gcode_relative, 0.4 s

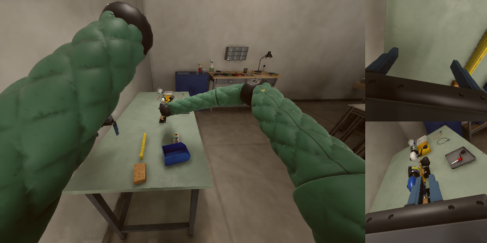R 1073 -14 196, 96 -5 -28, -12 -97 -23, 13. L 814 375 144, 0 0 -100, 0 -100 0, 110. Camera 156 -13 613, 84 -11 -53, -13 -99 0

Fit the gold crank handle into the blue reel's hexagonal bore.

M2
